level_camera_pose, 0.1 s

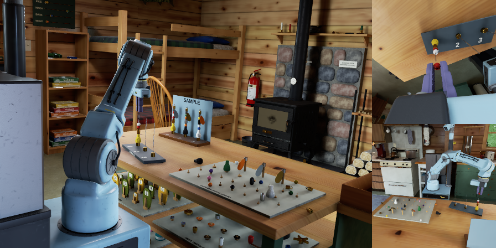R -182 257 1608, 3 100 0, 45 -1 -89, 12. Base. Camera 432, 1 19 98, 100 -6 0
R455564652503600500545499411012 B500500500

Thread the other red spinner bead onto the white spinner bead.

R454564652503600500545499411009
